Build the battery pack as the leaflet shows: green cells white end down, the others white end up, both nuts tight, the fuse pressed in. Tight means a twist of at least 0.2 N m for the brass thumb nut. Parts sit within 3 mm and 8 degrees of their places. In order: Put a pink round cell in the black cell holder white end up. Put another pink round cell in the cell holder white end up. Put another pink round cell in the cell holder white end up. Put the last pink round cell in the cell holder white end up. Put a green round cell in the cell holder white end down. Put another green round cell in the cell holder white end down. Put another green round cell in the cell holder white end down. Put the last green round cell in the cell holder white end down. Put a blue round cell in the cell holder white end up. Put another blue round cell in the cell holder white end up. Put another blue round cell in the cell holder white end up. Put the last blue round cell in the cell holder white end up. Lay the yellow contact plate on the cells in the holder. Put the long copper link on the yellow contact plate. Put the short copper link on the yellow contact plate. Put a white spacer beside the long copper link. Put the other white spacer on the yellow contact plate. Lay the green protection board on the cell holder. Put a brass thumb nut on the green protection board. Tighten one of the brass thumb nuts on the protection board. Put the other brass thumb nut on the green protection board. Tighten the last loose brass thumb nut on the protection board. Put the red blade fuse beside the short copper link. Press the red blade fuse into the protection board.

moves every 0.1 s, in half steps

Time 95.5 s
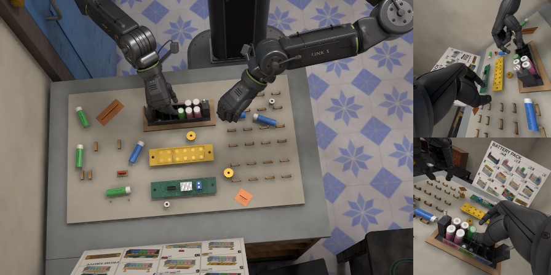C571 R458813385532594494505492400010t512523604i513556605m505536559r492534552l482533547e397787468 L495805374490598480579520557011t513477605i513444606m505463562r492466555l482467550e591761415

R429456543463500521500m500500504r500500502
R419458550463494525500m500500502
R413460550468490528500m500501502r500500502l500500501
R409464550477488532500l500500501
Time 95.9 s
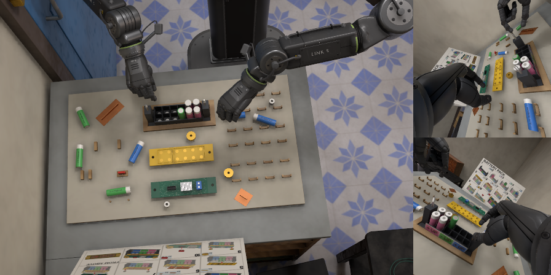C571 R446807391522595477509474404010t512523604i513556605m506536562r492533554l482533548e389776484 L495804374490597480579520557011t513477605i513444606m505463562r492466555l482467550e591761415

R412470546488488532500r500500502l501500501
R419476539499490528500l501500501e491444566
R435488532504492521500l500500501e503470549
R453502522506494513500l500500501e508494532
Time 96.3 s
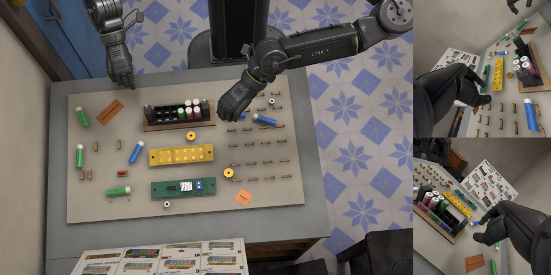C571 R431803398508596474520473406011t512523604i513556605m506537563r492533556l482533549e387766497 L495804374490598480579520557011t513477605i513444606m505463562r492466555l482467550e591761415

R473510515504498509500e509504518
Re505504507
R497502506502500502500
hold
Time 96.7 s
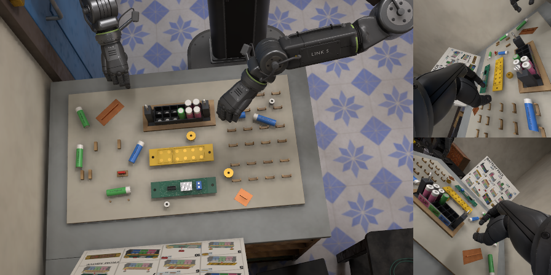C571 R428804399506597476521475406011t512523604i513556605m506537563r492533556l482533550e388766499 L495804374490598480579520557011t513477605i513444606m505463562r492466555l482467550e591761415

hold
hold
L502496502
R502490502e500494498 L502488502e500488500
R502472502e500478498 L502472502e500472500
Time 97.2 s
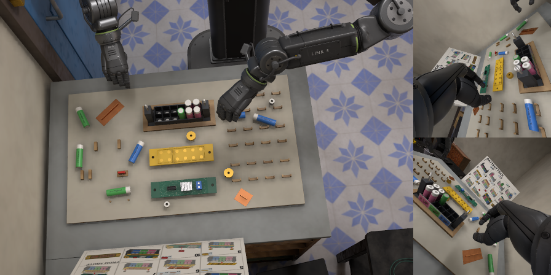C571 R428804399505597476521475405011t512523604i513556605m506537563r492533556l482533550e388766499 L495804374490598480579520557011t513477605i513444606m505463562r492466555l482467550e591761415

R502452502e500462498 L502454502e500456500
R502438502e498450498 L502440502e500446498
R502438502e498448498 L502438502e500444498
R502444502e498448498 L502442502e500446500
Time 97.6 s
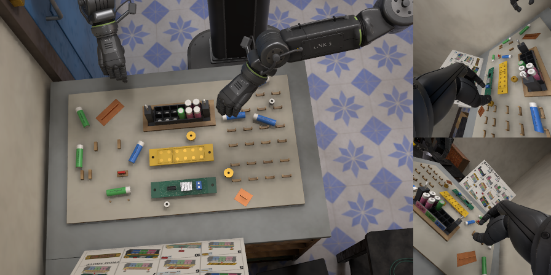C571 R428794399505597476521475406011t512523604i513556605m506537563r492533556l482533550e388759499 L495794374490598480579520558011t513477605i513444606m505463562r492466555l482467550e591753415

R502454502e500450498 L502452502e500452502
R502468502e500458498 L502468502e500464502
Re500474498
hold
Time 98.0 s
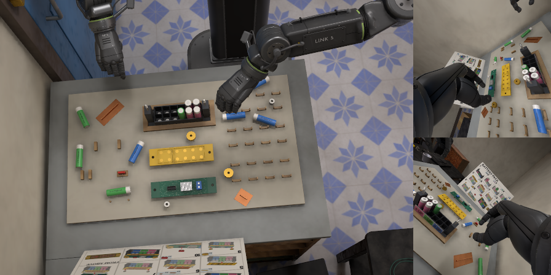C571 R428789399505597476521475405011t512523604i513556605m506537563r492533556l482533550e388752499 L495789374490597480579520557011t513477605i513444606m505463562r492466555l482467550e591746415

hold
hold
R494504499498504502500t500498500i499502500
R487514493495510505500
R476524487492520511500i500502500
